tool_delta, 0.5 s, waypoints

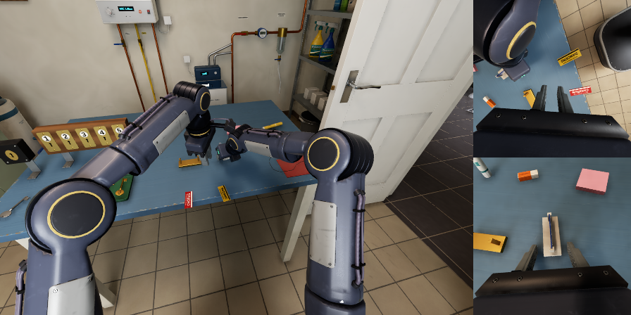R -43 510 657, -27 77 58, 90 0 43, 60. L -96 400 498, 4 98 20, -23 20 -95, 20. Camera 1326, 0 62 78, 100 0 0

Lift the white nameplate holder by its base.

R500500499500500500440 L500500500
